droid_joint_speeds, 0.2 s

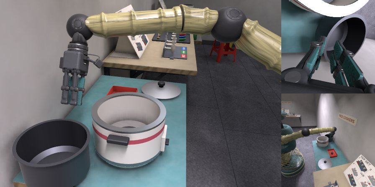R joints 116 9 55 51 -22 -78 12, 936 70 184, -14 47 -87, -23 84 49, 21. Torso joints 431. Camera 473 541 545, 38 -80 -47, -90 -44 3

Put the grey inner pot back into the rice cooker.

[-0.04, 0.01, -0.02, 0.02, 0.00, 0.06, -0.05, 0.81, 0.000]
